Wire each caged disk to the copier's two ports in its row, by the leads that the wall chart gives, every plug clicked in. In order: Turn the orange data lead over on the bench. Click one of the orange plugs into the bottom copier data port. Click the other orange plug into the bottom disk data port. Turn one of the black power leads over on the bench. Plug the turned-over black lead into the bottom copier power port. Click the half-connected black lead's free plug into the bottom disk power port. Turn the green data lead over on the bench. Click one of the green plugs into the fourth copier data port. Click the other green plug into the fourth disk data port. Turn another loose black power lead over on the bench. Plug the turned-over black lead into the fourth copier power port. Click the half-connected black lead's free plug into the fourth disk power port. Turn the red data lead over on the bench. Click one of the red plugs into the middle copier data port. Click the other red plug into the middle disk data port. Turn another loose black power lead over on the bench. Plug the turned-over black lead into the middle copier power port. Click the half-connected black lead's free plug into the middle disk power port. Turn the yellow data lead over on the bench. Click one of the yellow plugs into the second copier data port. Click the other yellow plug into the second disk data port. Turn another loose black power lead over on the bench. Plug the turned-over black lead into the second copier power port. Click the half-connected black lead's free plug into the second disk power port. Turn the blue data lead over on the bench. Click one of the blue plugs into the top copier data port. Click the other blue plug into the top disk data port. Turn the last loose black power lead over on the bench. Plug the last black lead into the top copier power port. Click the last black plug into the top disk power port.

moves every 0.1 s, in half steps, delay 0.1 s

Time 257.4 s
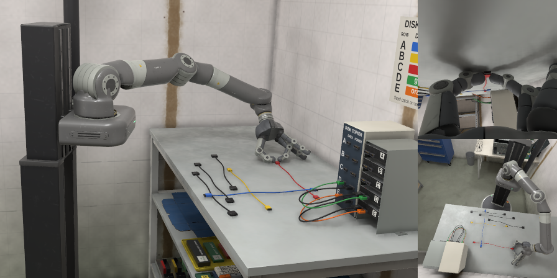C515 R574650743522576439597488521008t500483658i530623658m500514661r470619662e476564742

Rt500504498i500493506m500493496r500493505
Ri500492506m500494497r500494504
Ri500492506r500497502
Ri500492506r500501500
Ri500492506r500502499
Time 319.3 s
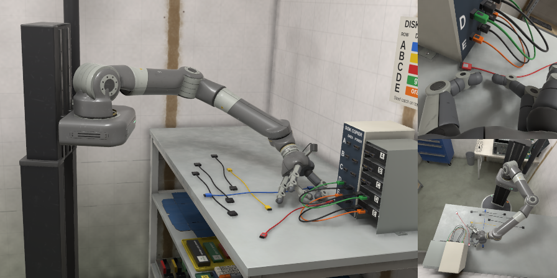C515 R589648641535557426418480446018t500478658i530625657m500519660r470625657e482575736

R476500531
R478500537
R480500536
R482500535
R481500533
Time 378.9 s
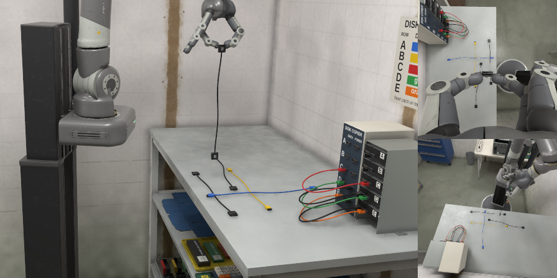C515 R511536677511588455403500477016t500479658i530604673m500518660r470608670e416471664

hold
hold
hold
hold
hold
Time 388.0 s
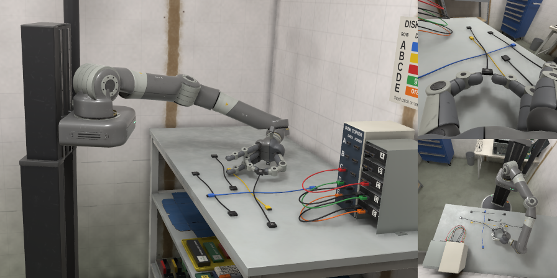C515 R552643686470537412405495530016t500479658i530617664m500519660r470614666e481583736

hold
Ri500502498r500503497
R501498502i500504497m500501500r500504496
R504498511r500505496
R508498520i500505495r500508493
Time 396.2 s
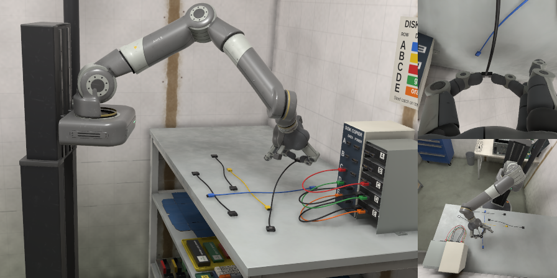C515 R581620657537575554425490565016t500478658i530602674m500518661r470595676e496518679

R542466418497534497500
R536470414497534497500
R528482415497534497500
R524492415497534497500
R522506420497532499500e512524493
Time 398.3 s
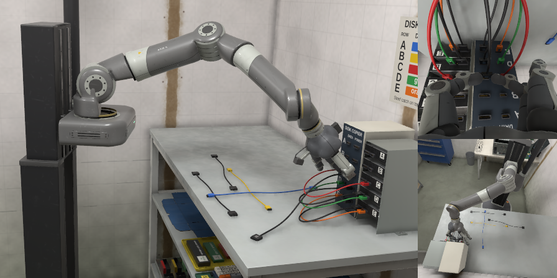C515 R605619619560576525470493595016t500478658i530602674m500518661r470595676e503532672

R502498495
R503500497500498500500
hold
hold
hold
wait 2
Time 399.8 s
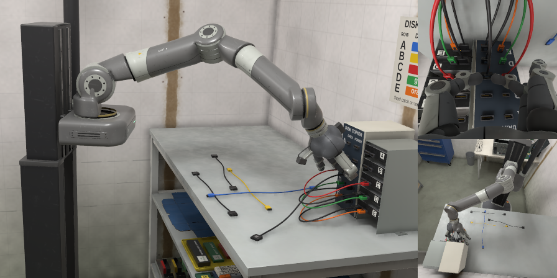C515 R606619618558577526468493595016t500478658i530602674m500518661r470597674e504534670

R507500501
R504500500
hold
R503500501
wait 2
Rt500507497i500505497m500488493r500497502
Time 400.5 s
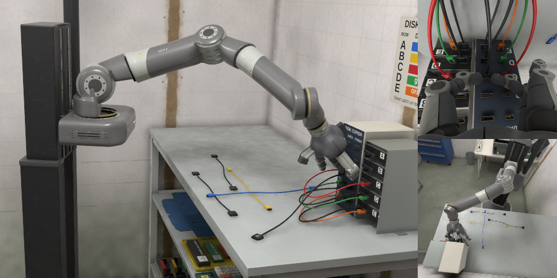C515 R607619619558577525468493595016t500478658i530602674m500518661r470599674e504534670

Rt500502499i500502499m500496498r500499501
Rt500499500i500501500m500501500r500499500
Rt500498500i500499500m500502500r500499500
hold
Ri500498502m500502500
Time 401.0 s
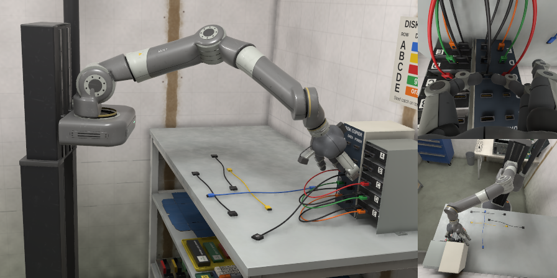C515 R607619619558577525469493595018t500477658i530601674m500519661r470600673e504534670

Ri500501500m500502500r500503499
R495500498497502497500r500504498
R488500496493504492500i500503499r500504498
R484500498492506490500t500501500i500510494r500508495
R485500500494506491500t500505500i500522483m500495500r500521485
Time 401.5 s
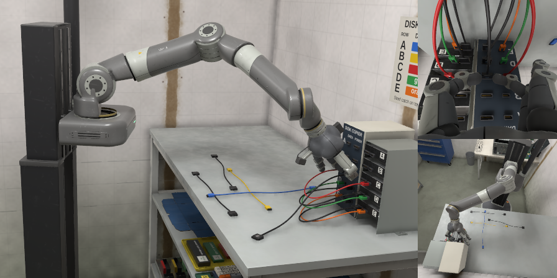C515 R605619618562576520471498596021t500477658i530604673m500521661r470605670e503531674

R491502499496504495500
R496504500t500505500m500494500
R500506500t500504500
R500510500t500501499i500504496m500496498r500501500
R500508500t500505497i500501499m500489494r500498502
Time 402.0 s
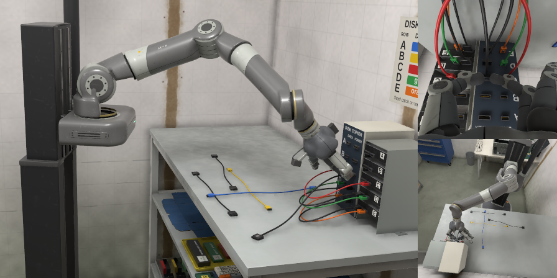C515 R604620618564575518473500596008t500483658i530621660m500514660r470625656e502530676

R499506498t500500499i500504497m500497498r500499501
Rt500504498i500502498m500494497r500495504
R502500499t500499501i500505496m500506503r500502498
R505500502m500507504r500502498
R510500504m500508504
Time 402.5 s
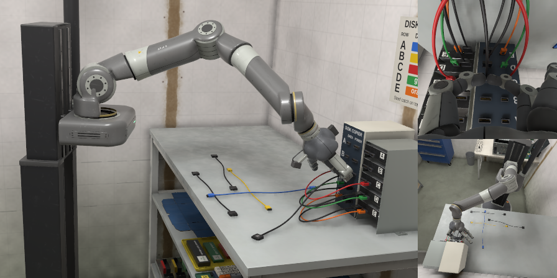C515 R604621618564575518473500596004t500484657i530624658m500512659r470623658e502531676

R512500504m500506503
R515498505
R518500508t500499502
R521500509
R524500512t500500501i500499501m500498500r500499501
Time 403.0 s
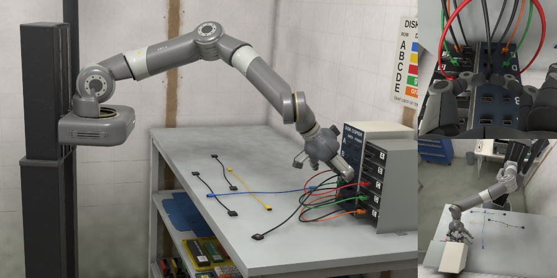C515 R605621617564575518473501596008t500485656i530625657m500516659r470624657e503532675

R527498513t500502499i500495504m500493497r500496504
R529498514t500505498i500493506m500488495r500493506
R528496517t500506498i500493506m500486494r500492506
R527496519i500492506r500492506
R526496517i500492506r500492506e503510507
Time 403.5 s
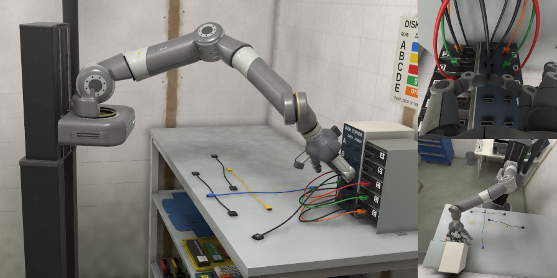C515 R606621617564575517473501596000t500489653i530616664m500512657r470616664e503533675

R520496513t500503500i500492506m500491496r500492505e503510507
R515494511t500502501i500492505m500492498r500492505
R506492509t500501502i500493505m500494499r500492505
R494490507t500500502i500496502m500496499r500493504
R488484503t500497501i500503498m500500499r500501500
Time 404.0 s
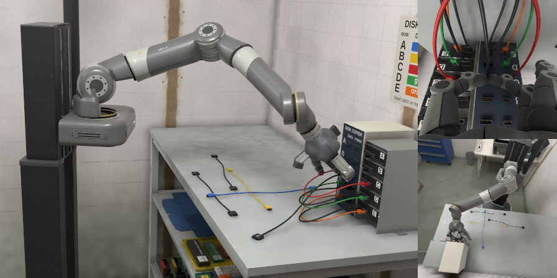C515 R605621618564574518473500596000t500488656i530607671m500511659r470604672e503532676

R484480498t500491502i500511492m500507500r500513491
R483482494t500488501m500513502r500516489
R488488496i500519485r500515489
Rt500493501i500511490r500509493
Ri500505496r500506495
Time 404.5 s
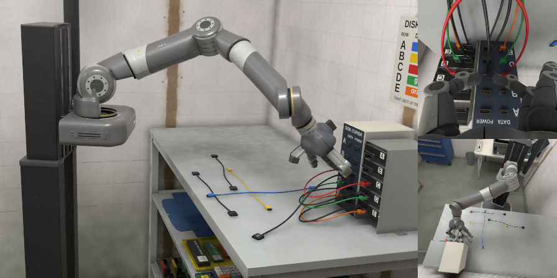C515 R602617617564575518473500596023t500476657i530621660m500522660r470621660e501528677

Ri500505496
hold
R498498501i500503497
R493490499
R485482495501498502500
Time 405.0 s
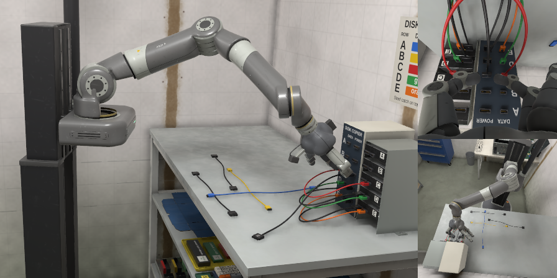C515 R601616617564575518473500596026t500474658i530624657m500523660r470624657e501527677

R470476484497496510500
R455474475495492519500
R443480465492488529500
R435494457490484539500
R433508452488480544500
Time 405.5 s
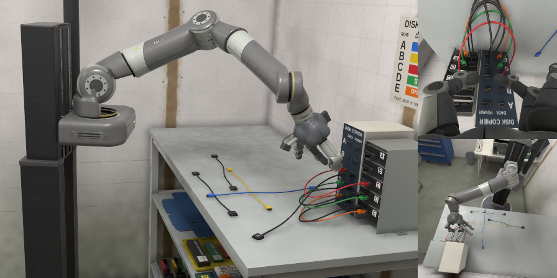C515 R588611609546587518464500593026t500474658i530625657m500523660r470624657e499523672

R432520450485480547500e519536467
R434528449483480548500
R437532450481480549500
R437534450478480548500
R437538452478480546500
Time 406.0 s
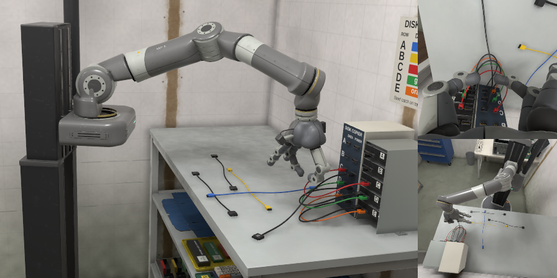C515 R571618597506599508449496586026t500474658i530625657m500523660r470624657e503531666

R442540457476480547500
R443540460473480545500
R446542463472480544500
R452544466472480542500
R458546470473480539500
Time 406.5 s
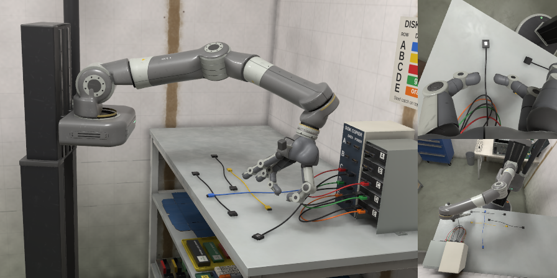C515 R553630584464591479435492575026t500474658i530625657m500523660r470624657e508550666

R461548473473482535500
R465546477478486526500
R471542482484492519500
R479532485490494513500
R488522492
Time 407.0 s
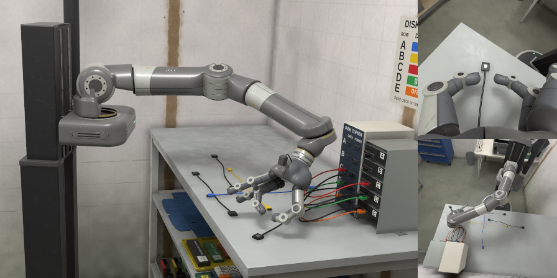C515 R544641577449576460429488569026t500474658i530625657m500523660r470624657e510565671

R495510498
R497502499498500501500
hold
hold
hold
hold
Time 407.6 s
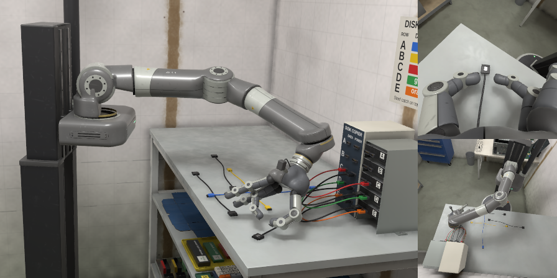C515 R543642577448575458428489569026t500474658i530625657m500523660r470624657e510566672

hold
Re500510504
hold
hold
hold
Re494570513
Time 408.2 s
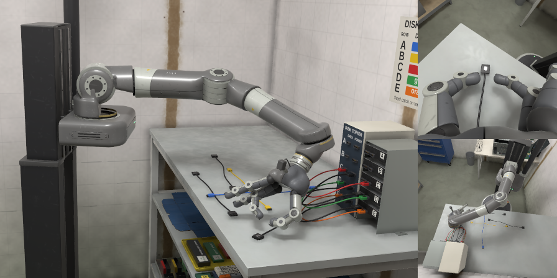C515 R543642577448575458428489569026t500474658i530625657m500523660r470624657e510567672

Re494588517
Re492568512
Re496544500
Re494544496
hold
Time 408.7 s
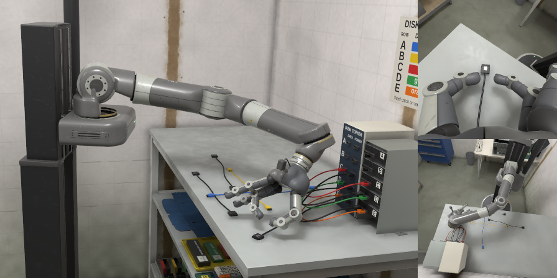C515 R543642577448575459428489569026t500474658i530625657m500523660r470624657e508585674

R500502500
hold
hold
hold
R493508494502502499500
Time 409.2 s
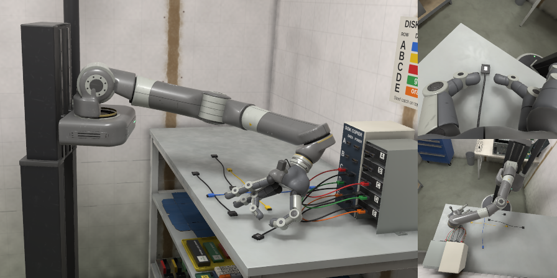C515 R543642577448575458428489569026t500474658i530625657m500523660r470624657e508586674

R487518490502504499500
R487528488
R490530491500502500500
R493526494
R497520497
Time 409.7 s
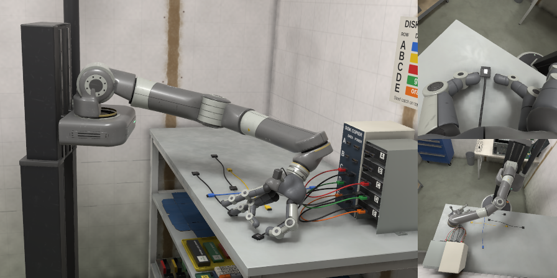C515 R541649575447575460430488571026t500474658i530625657m500523660r470624657e508589672

R500510500502500499500
hold
hold
Rt500504500m500496500
Rt500505500m500495500
Rt500505500m500495500
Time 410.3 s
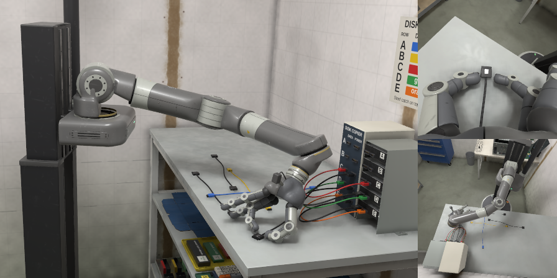C515 R541650574448576461430488571022t500476658i530625657m500521660r470624657e508589671

Rt500504500m500495500
Rt500503500m500495500
Rt500501498i500498502m500495497r500499502
Rt500504497i500493506m500490494r500494505
Rt500507495i500493506m500486491r500493506
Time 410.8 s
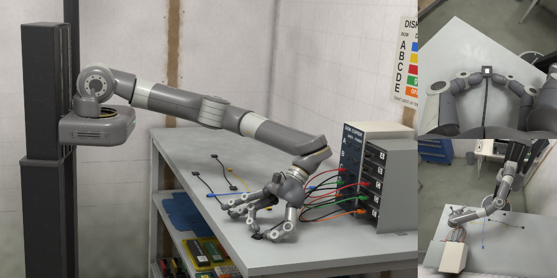C515 R541650575448576461430488570016t500478658i530624658m500518661r470625657e508589671

Rt500505497i500492506m500491495r500489509
Rt500504497i500492506m500493496r500492506
Rt500505497i500492506m500491495r500492506
Rt500506496i500492505m500490494r500492505
Rt500507496i500492505m500489494r500493505
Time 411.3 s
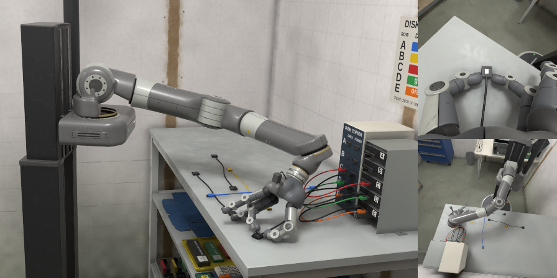C515 R541650575447576462430487570016t500478658i530611667m500517660r470615665e508588671

R501502497t500508496i500492505m500487493
R501496497i500492505
R503484497t500510495i500493504m500486493
R509466496e501490504
R516450496e504482494
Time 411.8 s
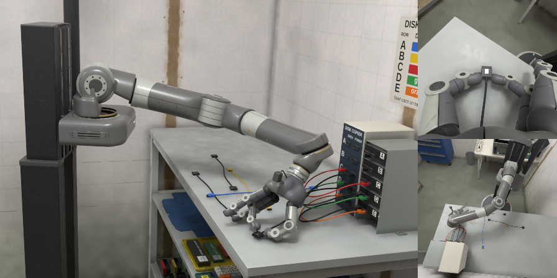C515 R541647574447576462430487570016t500478658i530600675m500517660r470607671e508587671

R525438497t500507497i500498501m500489495r500501499
R535430495498496501500t500505498i500498501m500493497
R541428494498486501500r500503498
R543430495500474500500
R541438501499462498500m500492496
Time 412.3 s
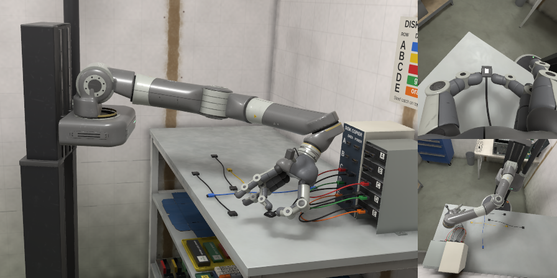C515 R549631573449575458427488567016t500478658i530597676m500518660r470603674e509578667

R540448503499454498500t500506497m500490495
R540454508499448498500t500507496m500489494
R539460510497446499500t500508496m500488494e490490582
R538466515497446499500m500486493
R541470516497444499500t500509495m500485492
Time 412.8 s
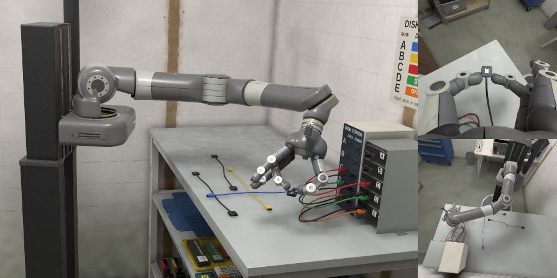C515 R561617574472576441405488529016t500478658i530597676m500518660r470604673e509571683

R542472518499444498500
R541474520499446498500
R541482522499446498500
R543486526499444498500
R542490528499446498500e483450533
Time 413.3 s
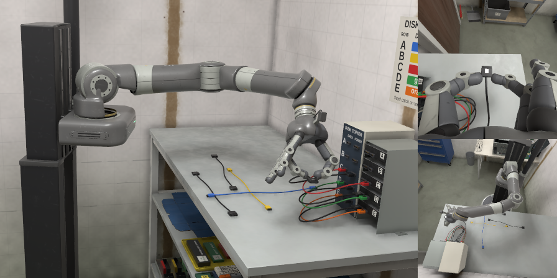C515 R574609580510576435404489473016t500478658i530597676m500518660r470605672e504559701

R540494529499446498500
R540498529499446498500
R541500531501446497500
R537506533502444499500
R534510531502444499500
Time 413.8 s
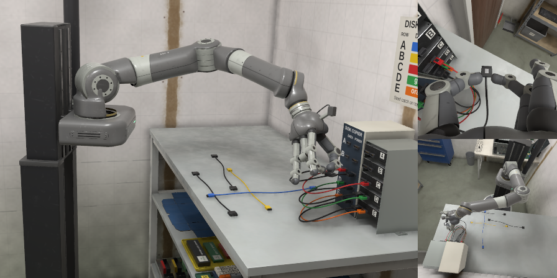C515 R586608588541575449431490429016t500478658i530597676m500518660r470605672e499538701

R532514530502446499500e484412440
R530516531502446499500e486422428
R527518530504444499500e492446428
R526520526504444499500
R526520522504444499500
